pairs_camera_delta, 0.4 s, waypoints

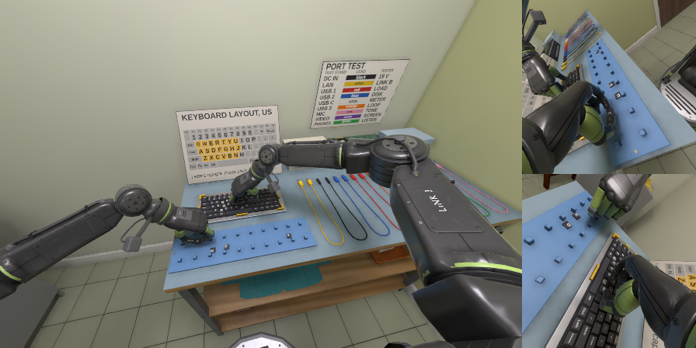R -56 107 639, 6 70 72, -98 17 -9, 8, tips 18 31 105, 18 64 107, 6 44 72, -10 40 64, -21 39 58. L -188 205 530, 0 77 64, -98 13 -15, 4, tips 18 -33 107, 19 -59 108, 6 -45 63, -10 -42 56, -22 -42 51. Base. Camera 517, 0 -77 -64

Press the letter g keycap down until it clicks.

R: position x=+112 y=+56 z=-67 rotation rx=-4.1 ry=-0.7 rz=+2.6 grip=+3 thumb thumb_x=+0 thumb_y=-3 thumb_z=+1 index index_x=+0 index_y=+2 index_z=+1 middle middle_x=+0 middle_y=+0 middle_z=+2 ring ring_x=+0 ring_y=+0 ring_z=+2 little little_x=+0 little_y=+0 little_z=+2 | L: position x=+87 y=-72 z=+78 rotation rx=+0.0 ry=+0.0 rz=+0.1 grip=-4 thumb thumb_x=+0 thumb_y=-7 thumb_z=-3 index index_x=+1 index_y=+6 index_z=-3 middle middle_x=+0 middle_y=+0 middle_z=+0 ring ring_x=+0 ring_y=+0 ring_z=+0 little little_x=+1 little_y=+1 little_z=+1 | base forward=+0 left=+0 turn_left=+0.0
